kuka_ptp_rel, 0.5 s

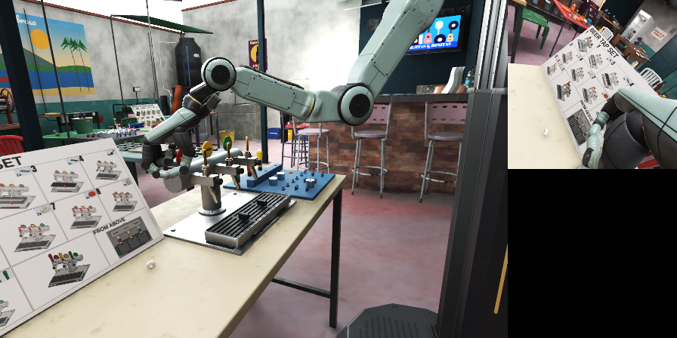R joints -34 30 81 -6 -73 10, 655 391 962, 1 1 -100, 91 41 2, 0, tips 22 47 128, 25 62 130, 8 53 82, -14 50 74. Torso joints 725. Base. Camera 261 948 1149, 31 -92 -25, -95 -31 -4

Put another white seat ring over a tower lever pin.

PTP_REL {A1 0.13, A2 8.59, A3 -26.13, A4 12.57, A5 17.72, A6 -20.58}
